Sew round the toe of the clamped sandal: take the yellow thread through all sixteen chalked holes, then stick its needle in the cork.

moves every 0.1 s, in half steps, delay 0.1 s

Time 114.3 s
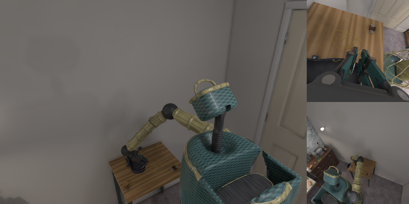C527 R469798558559576527542499409012e521670542

hold
hold
R500500500
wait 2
R502504501
R505506503498498499500
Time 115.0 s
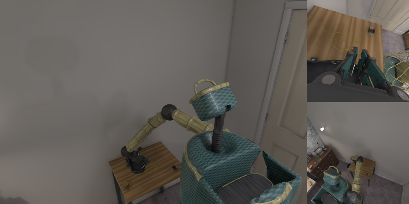C527 R470799558560575528542500409012e521670542

R505508503
R504508505500498500500
hold
hold
R501500498500498500488
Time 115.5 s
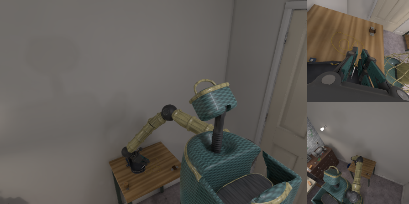C527 R470800559560575528543500410012e521671542

hold
hold
hold
hold
hold
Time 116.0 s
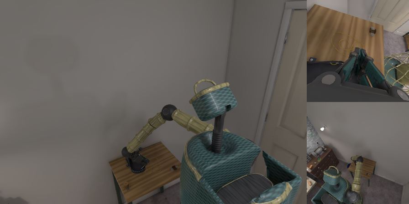C527 R470801559559575529544500410001e521671542

R500498500496496507500e517490515
R500496500492490516500
R501494503486480527500
R500492504479468534500e573450554
R492492505475458534500e581462559
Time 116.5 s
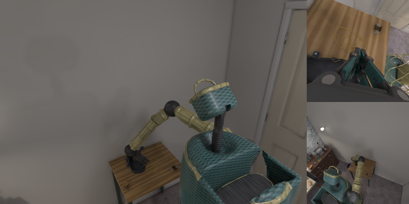C527 R470799559537589528560500420001e530663549

R489494507475450529500e577470551
R484498507480442518500e555484536
R478498505487436511500e537494525
R474500505492434505500e521500515
R474502505496436502500e515498509
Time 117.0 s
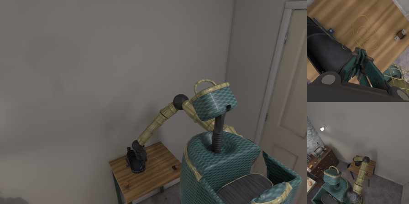C527 R465799561513596527591499459001e543659558

R475502503496436502500e512498507
R474502501496436502500e514500508
R474500501497434501500e514506511
R472502500497434501500e516508512
R472500500497436501500e516508512
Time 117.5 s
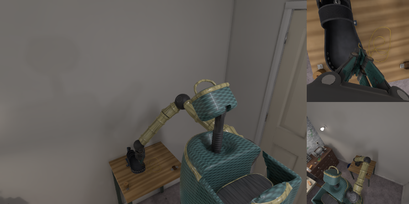C527 R457800561494597525597500524001e547660560

R474502496497436498500e516512512
R474502493497434498500e513518513
R474502493498434499500e515520514
R475500492498434499500e519518514
R477500491497436498500e519522514
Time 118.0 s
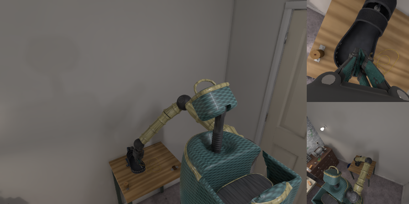C527 R451800559483597515566500575001e550665564

R478502489497436498500e517530515
R480506490498436499500e517534515
R487516490500442500500e515538514
R495522490501452503500
R500518493501466503500
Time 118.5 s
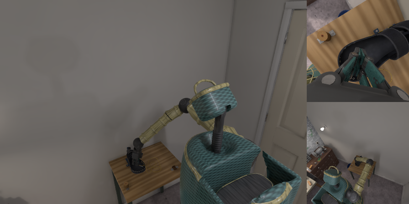C527 R447803557478598505523500597001e554673567

R503512495501482503500
R501506498500492500500
hold
hold
hold
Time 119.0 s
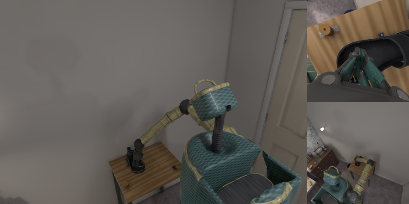C527 R447805556478597503515500599001e555675568

hold
R503500499
R503502502
R505502503
R507500500
R508500498
R508500498
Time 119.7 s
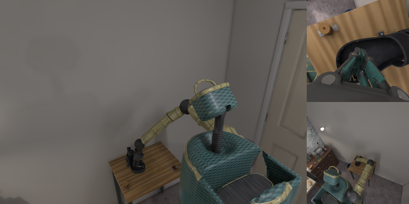C527 R449805556478597503515500599001e556675568

R508500498
R510500499
R510502499
R511502497
R511502497e513500506
